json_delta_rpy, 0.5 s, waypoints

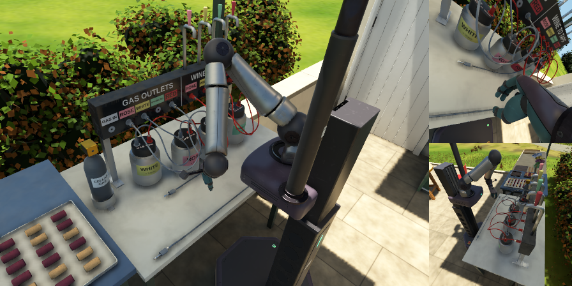R 241 212 183, -8 -12 -99, 86 -51 -1, 20, tips 15 29 124, 24 64 125, 6 64 125, -10 40 66, -21 39 60. Base. Camera -287 766 993, 53 -57 -62, -70 -71 5

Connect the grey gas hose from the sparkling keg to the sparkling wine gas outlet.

{"arm": {"position": {"x": 169.8, "y": 31.5, "z": -129.4}, "rotation": {"roll": 9.7, "pitch": -5.9, "yaw": 28.1}, "thumb": {"thumb_x": -0.3, "thumb_y": 0.3, "thumb_z": -0.2}, "index": {"index_x": 0.2, "index_y": -0.1, "index_z": 0.5}, "middle": {"middle_x": 0.0, "middle_y": 0.2, "middle_z": 0.1}, "ring": {"ring_x": 0.0, "ring_y": 0.0, "ring_z": 0.1}, "little": {"little_x": 0.3, "little_y": 0.0, "little_z": 0.1}}, "base": {"forward": -0.1, "left": 0.1, "turn_left": 0.0}}
